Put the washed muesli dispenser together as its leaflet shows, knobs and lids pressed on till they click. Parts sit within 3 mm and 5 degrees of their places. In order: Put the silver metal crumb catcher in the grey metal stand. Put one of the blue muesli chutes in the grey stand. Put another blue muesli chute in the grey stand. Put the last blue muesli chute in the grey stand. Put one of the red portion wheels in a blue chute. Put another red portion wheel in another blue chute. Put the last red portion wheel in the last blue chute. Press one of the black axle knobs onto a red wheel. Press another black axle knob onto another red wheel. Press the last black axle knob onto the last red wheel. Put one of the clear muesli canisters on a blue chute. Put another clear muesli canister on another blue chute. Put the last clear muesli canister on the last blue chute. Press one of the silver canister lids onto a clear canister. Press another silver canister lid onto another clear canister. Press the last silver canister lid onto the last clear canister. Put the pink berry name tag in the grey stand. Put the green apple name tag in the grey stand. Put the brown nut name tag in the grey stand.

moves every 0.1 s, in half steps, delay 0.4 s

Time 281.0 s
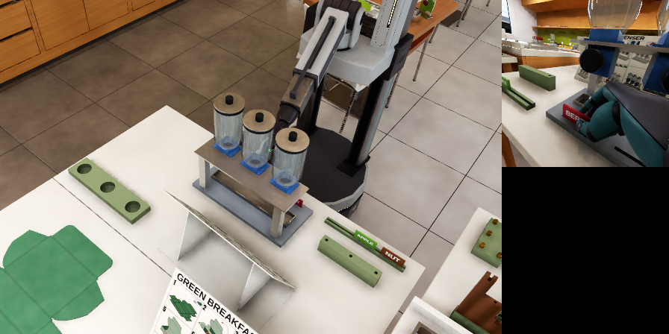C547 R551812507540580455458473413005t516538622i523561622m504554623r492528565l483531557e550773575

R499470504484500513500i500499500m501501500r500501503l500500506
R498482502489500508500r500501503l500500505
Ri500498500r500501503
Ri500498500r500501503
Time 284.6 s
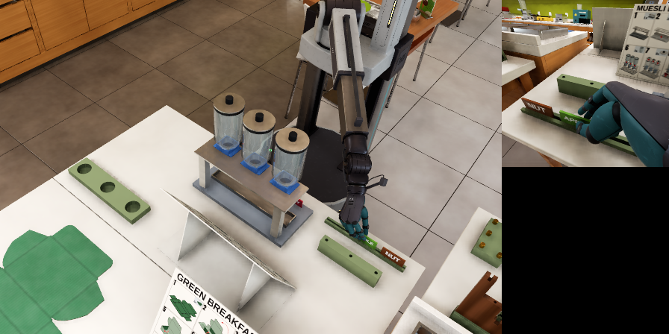C547 R608811466544583465437500422008t515536622i524560622m506558623r492531579l482532571e602765532

Rt500500499
Ri500502501m500499500
Rt501507498i499500500m500496499r500500498l501500499
Rt501513495i499497499m500494497r500499496l501499497
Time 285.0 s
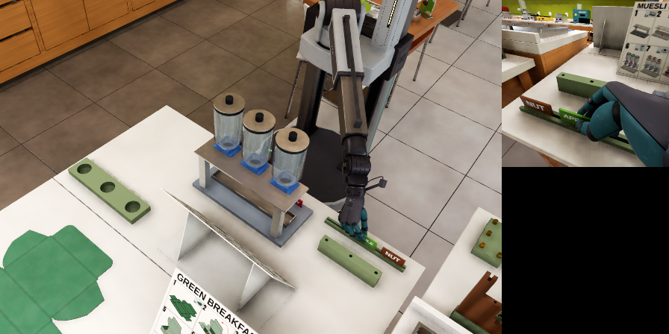C547 R608812466544583465437500422004t515538622i524556621m506556624r492531579l482532571e602766531

Rt501515494i499494498m499492496l502499496
Ri499494498m499491496r500499496l502499496
Rr500499496l502500496
Rr500499496l501499496
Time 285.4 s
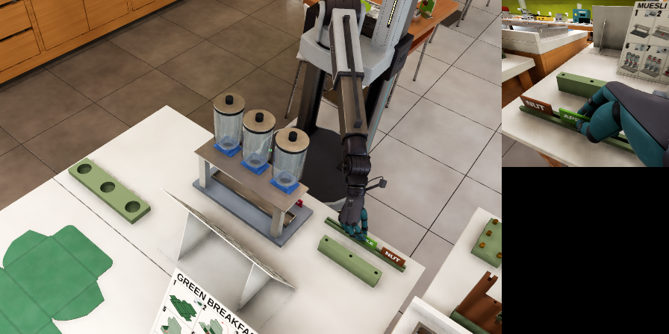C547 R608812466544583465437500422003t515538622i524556622m506555623r492531578l482532570e602766531

Rr500499496l501499496
Rr500499496l501499496
R498486500r500499496
R496466503r500499496
